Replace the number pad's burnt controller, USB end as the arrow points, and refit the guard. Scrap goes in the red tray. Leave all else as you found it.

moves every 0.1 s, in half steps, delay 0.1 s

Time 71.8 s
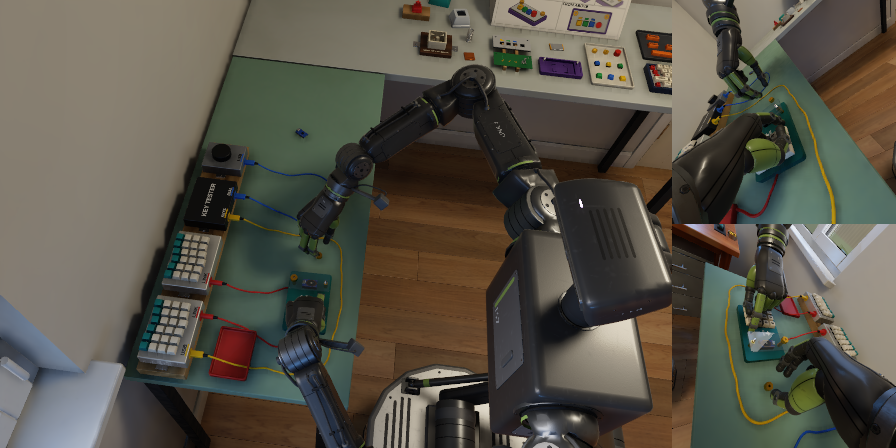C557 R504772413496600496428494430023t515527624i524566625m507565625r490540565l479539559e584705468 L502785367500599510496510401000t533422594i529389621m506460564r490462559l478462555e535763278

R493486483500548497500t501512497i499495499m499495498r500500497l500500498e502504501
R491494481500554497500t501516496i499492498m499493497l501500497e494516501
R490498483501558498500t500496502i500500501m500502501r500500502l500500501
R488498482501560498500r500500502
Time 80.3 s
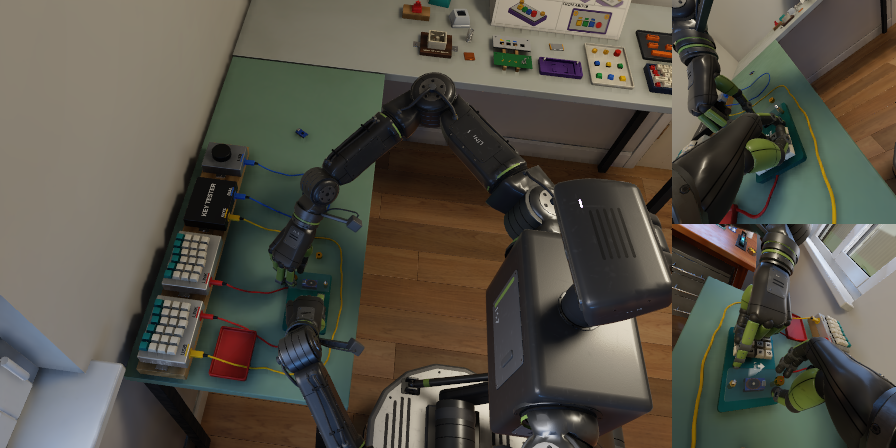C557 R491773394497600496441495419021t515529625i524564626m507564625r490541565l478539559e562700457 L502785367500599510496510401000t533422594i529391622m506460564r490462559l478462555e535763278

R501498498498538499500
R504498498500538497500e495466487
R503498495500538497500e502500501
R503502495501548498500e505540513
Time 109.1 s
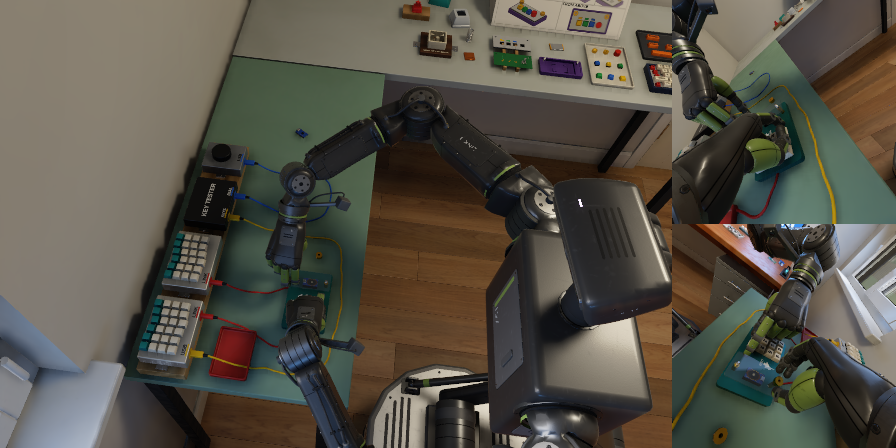C557 R491773395499600495473495404020t515529624i523564625m506565625r490539563l478540557e556708454 L502785368500599510496510401000t533422594i528391621m506460564r490462559l478462555e535764278

R501498496502568501500r500500502e523450512
R505500496500554500500r500501501l500500501
R502494497500544500500r500501501
R504500498500540497500
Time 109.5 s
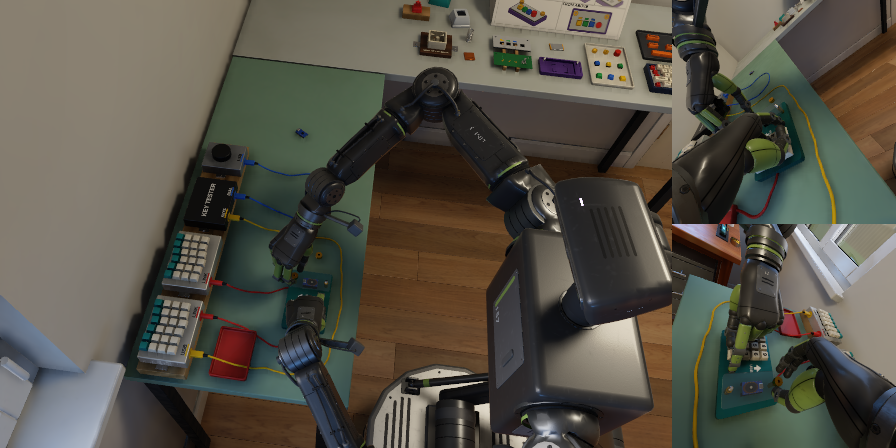C557 R491773395496600497432495426021t515529624i523565625m506565625r490540565l478539559e562698457 L502785368500599510496510401000t533422594i528390621m506460564r490462559l478462555e535763278

R503498495498540499500e500474493 Li498516505
R503498495501540498500e503506502
R503500495502548497500e505536511
R500500497501560498500e504558515
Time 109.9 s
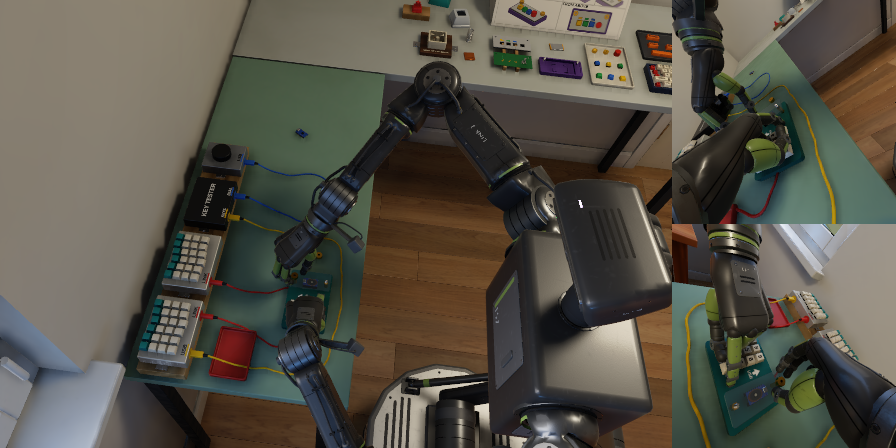C557 R491773394496600498413496450021t515529624i523565625m506565625r490540566l478539559e562693456 L502785367500599510496510401000t533422594i529390621m506460564r490462559l478462555e535763278

R500500500502570501500e494568505
R497498500503580500500
R498498499503598500500
R498498496503610500500 Li498516504
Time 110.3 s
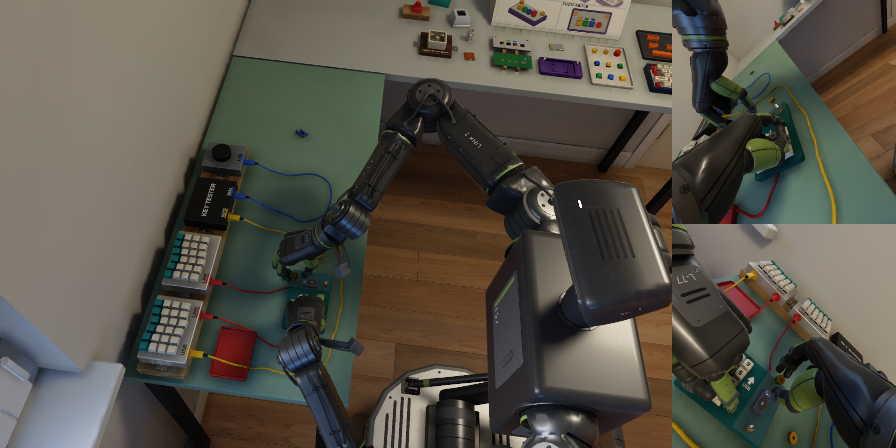C557 R491773395495600500400495505021t515529624i523565625m506565625r490540566l478539559e560705456 L502785367500599510496510401000t533422594i529390622m506460564r490462559l478462555e535764278

R498500496504614498500e415510420
R497502498504616498500e415502405
R498502499504618498500
R501506498504618498500e437498406 Le498498503
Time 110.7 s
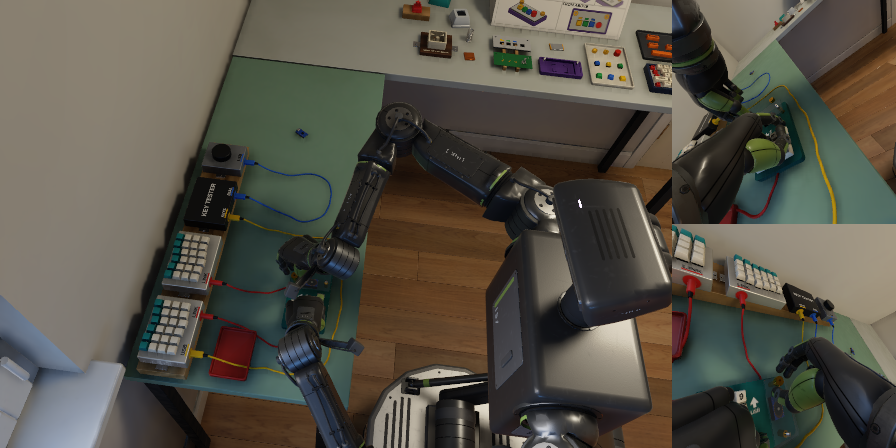C557 R490773394496600503438495578021t515529624i523565625m506565625r490540566l478539559e544707441 L502785367500599510496510401000t533422594i529390622m506460564r490462559l478462555e535763278

R501508498503616495500e446462400
R498502499504594498500e463452417
R500498497503550500500
R501498498500514500500
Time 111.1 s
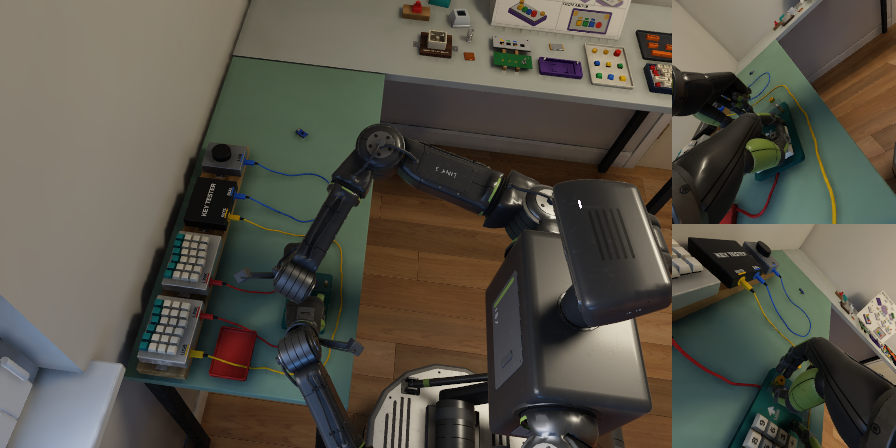C557 R490774394500600506507494600021t515529624i523565625m506564625r490540566l478539559e533702422 L502785367500599510496511401000t533422594i529390621m506460564r490462559l478462555e535763278

hold
hold
Rt500505500i500497500m500496500 Li498517504
hold
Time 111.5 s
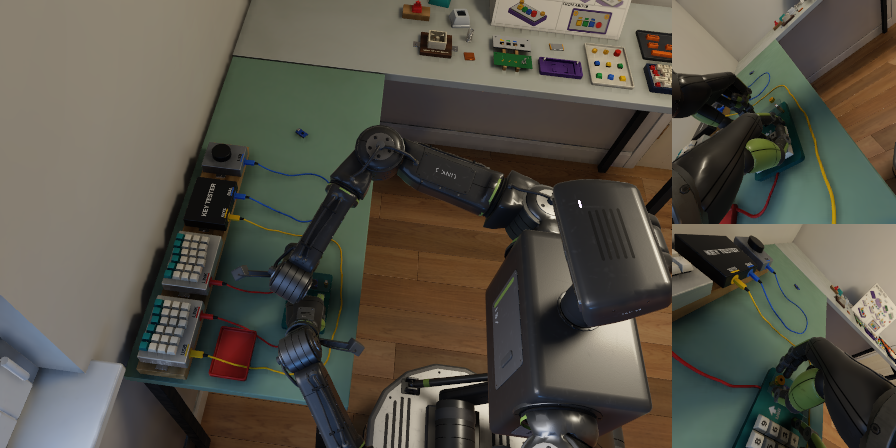C557 R491774394500600505510495599021t515529624i523565625m506564625r490540566l478539559e532702421 L502785367500599510496510401000t533422594i529390621m506460564r490462559l478462555e535763278

Rt500505500i500497500m500496500
Ri500496500m500497500
Rt500499500
Rt500503499i500501500
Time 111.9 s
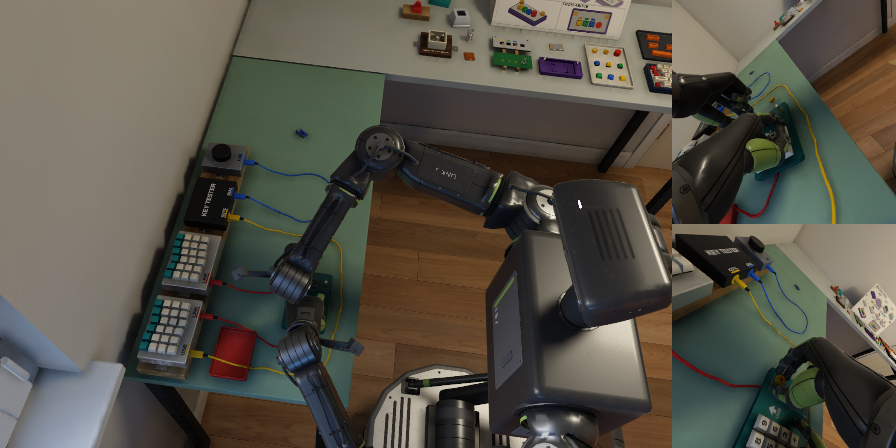C557 R491774394500600505509495599012t515534625i523561625m506559625r490540566l478539559e532702421 L502785367500599510496510401000t533422594i529390621m506460564r490462559l478462555e535763278

Rt501509497i500499499m500497498r500500499l501500499
Rt501513496i499497499m500496498r500500497l501500497
R502498501500478500500
R502498501500432500500t501512496i499496499m500496498r500500497e517474532
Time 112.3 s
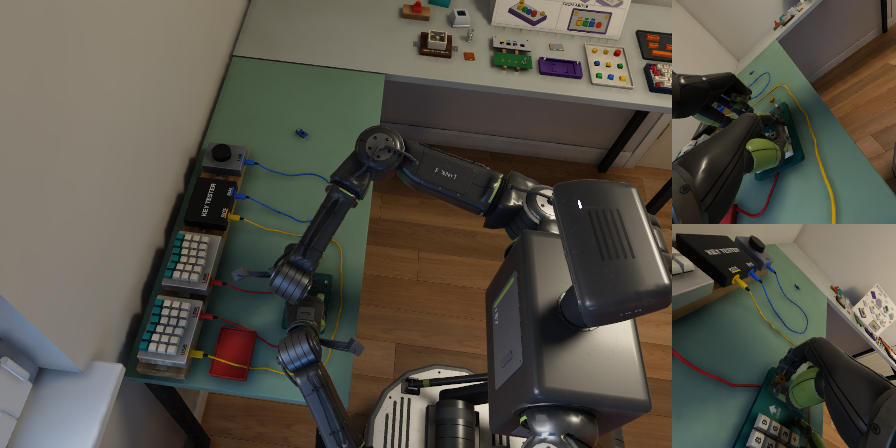C557 R490774394500600505503495600008t515536624i523560625m506558624r490540563l479539557e533702422 L502785367500599510496510401000t533422594i529390621m506460564r490462559l478462555e535763278

R502498501497396500500t501513496i499495498m500495498r500500497l501500498
R503498502497384500500t501514495i499495498l501501498e544466573 Li497518505
R503498502496382502500r500500497l500501498
R502498501496382502500t500515495i499494498m500494498r500500497l500500498e568478588
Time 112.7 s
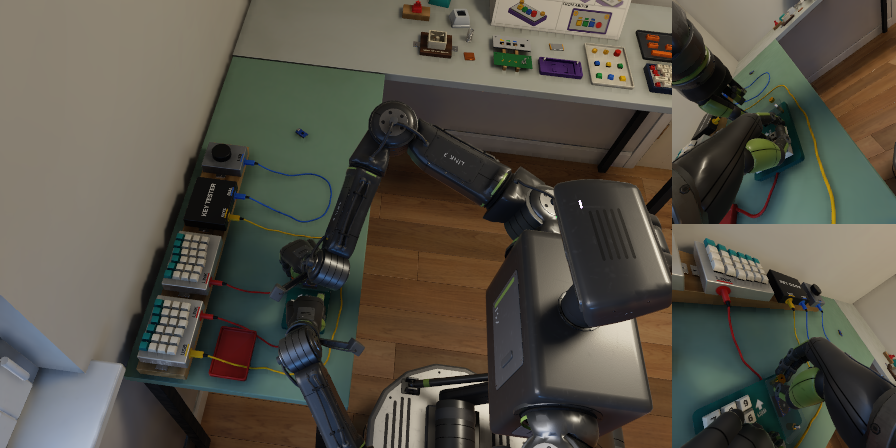C557 R491774394497600504437495578007t516537624i523560625m506558624r491540561l479540555e538696432 L502785367500599510496510401000t533422594i528390621m506460564r490462559l478462555e535763278

R503498500496384502500t500514495l500500498e579500593
R502496497496386502500
R501496498496396502500m499493497r499501498l500501498
R502496497498416503500
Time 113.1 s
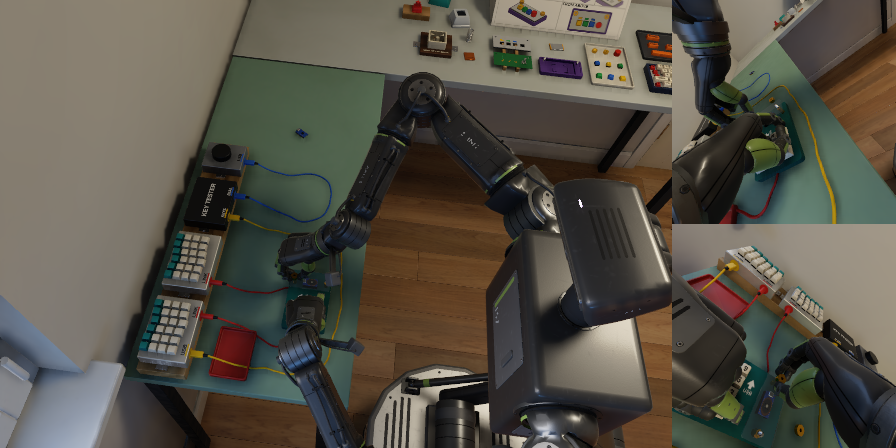C557 R491774394495600500400495504007t515538623i523560625m506558625r491540558l479540553e554695450 L502785368500599510496510401000t533422594i529391622m506460564r490462559l478462555e535763278

R501496496498432503500
R501498496497438500500r500502499l500501499 Li498516504
R501496496497446500500
R498496496499458502500
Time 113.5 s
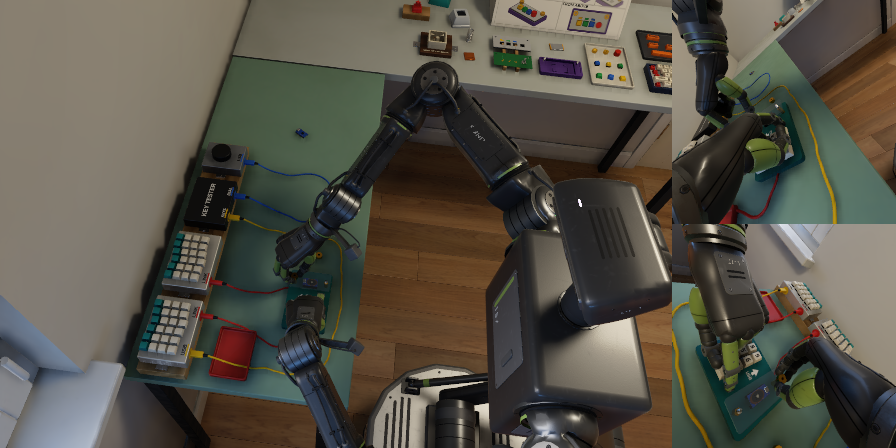C557 R491774395496600498411496454007t514538623i523560624m505558625r490542556l478541551e561692455 L502785368500599511496511401000t533422594i529391622m506460564r490462559l478462555e535763278

R497496498500466503500
R498496496500468503500
R498496496499468502500 Li498516504
R498498496498468499500e511566525
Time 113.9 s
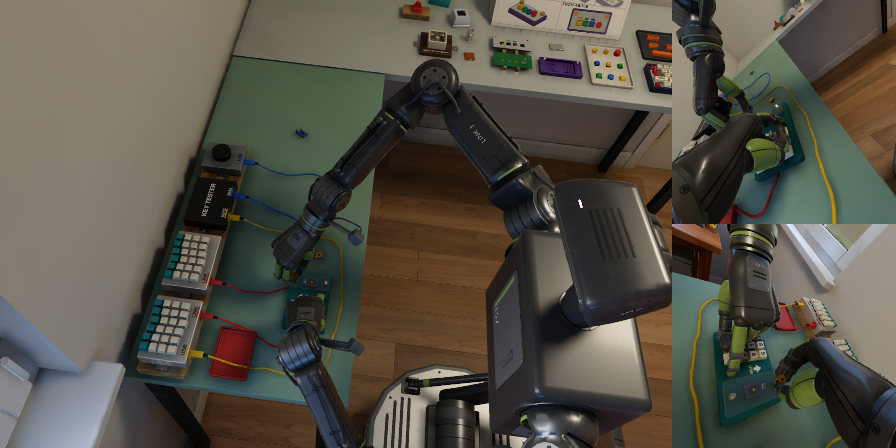C557 R491774395496600497429495430007t515537624i523559624m505557624r490542556l478542551e561693455 L502785368500599510496510401000t533422594i529391621m506460564r490462559l478462555e535763278

R500498497500468500500e509562519
R500498497500466500500e503560512 Li498515504
R498498496500448500500e493574503
R498498496500426500500
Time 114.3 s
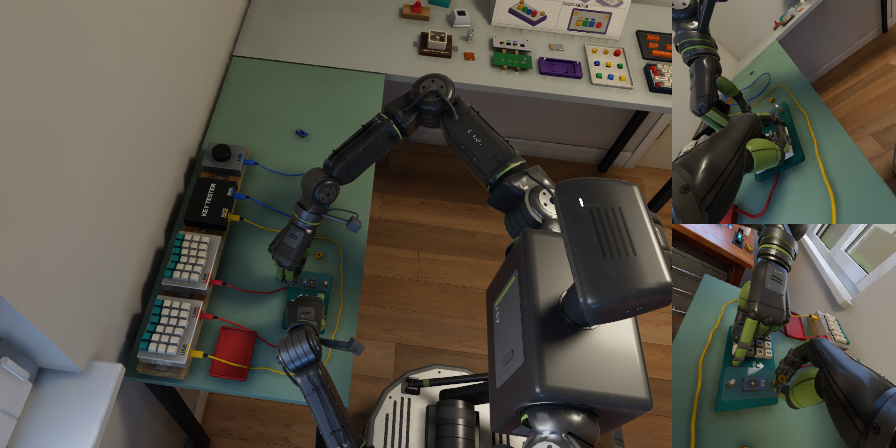C557 R491774395497600496447495415007t515537624i523559624m505557624r490542556l478542551e562702458 L502785367500599510496510401000t533422594i528391621m506460564r490462559l478462555e535763278

R501500496498412499500
R498496496497398500500
R499498494497386500500
R499498494500382500500e413514401
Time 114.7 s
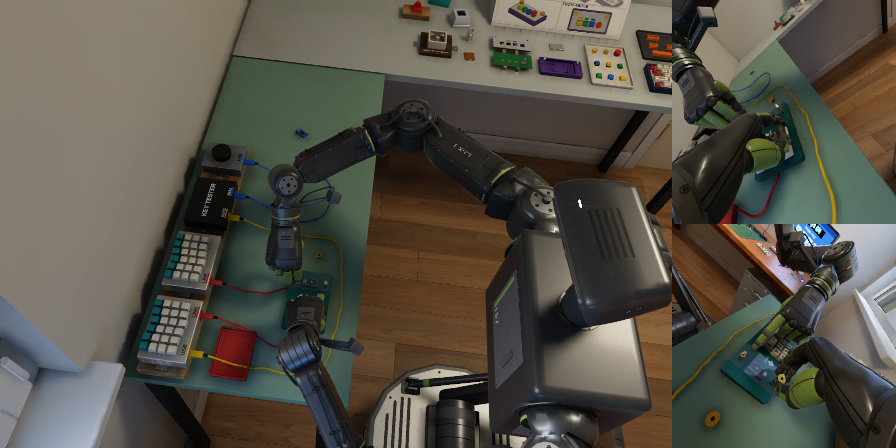C557 R490774395500600495524495403006t516537624i523560625m505557624r490542556l478542551e548716446 L502785368500599510496510401000t533422594i529391621m506460564r490462559l478462555e535764278

R501498496500380500500e414498387
R502498494500380500500
R502498494503380500500e439498385 Li498515504
R502498497503380500500
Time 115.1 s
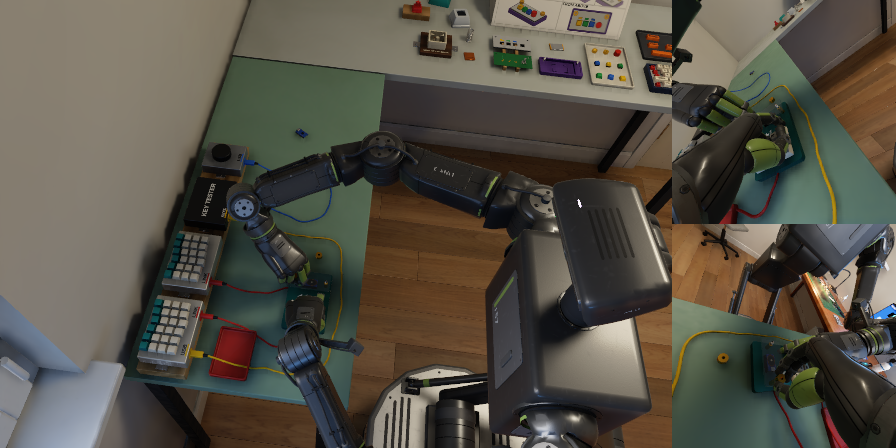C557 R490774394503600496585495448006t516537623i523560625m505557624r490542556l478542551e536715429 L502785367500599510496510401000t533422594i529390621m506460564r490462559l478462555e535763278

R504494498501396498500e472486429
R504490498501440498500 Li498515505
R503488500
R502488501 Li498516505
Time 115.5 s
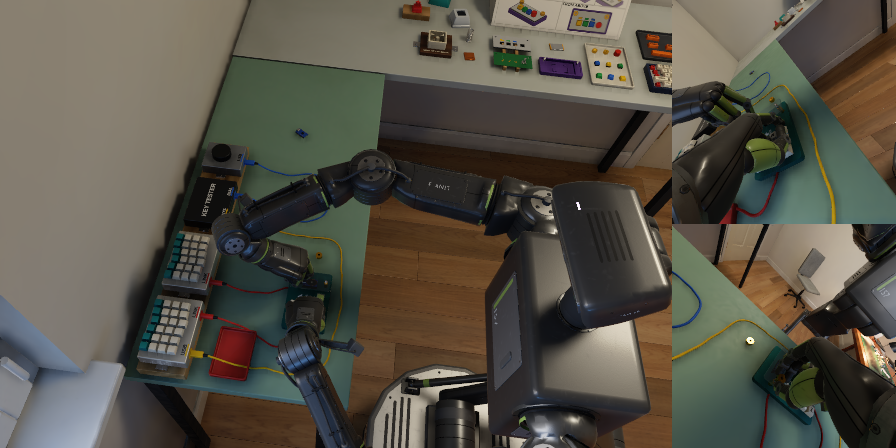C557 R490773394505600499600495504006t516537623i523560625m505557624r490542556l478542551e530713415 L502785367500599510496510401000t533422594i529389621m506460564r490462559l478462555e534764278

R502490501t499513496i499493498m500495498e496486492 Li498515505
Re496492495 Li498516504
Li498514504
R503500500
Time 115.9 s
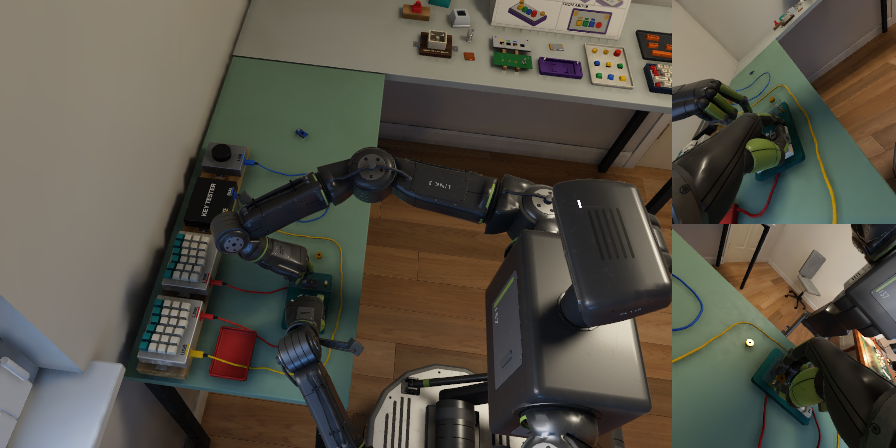C557 R490772394505600500600495504006t515538624i523560625m505557625r490542556l478542551e530712415 L502785367500599511496511401000t533422594i529389621m506460564r490462559l478462555e534764278

Li498515504
Rt499510496i499494498m500496498
Rt499509497i499495498
R502494504501512498500 Li498516504
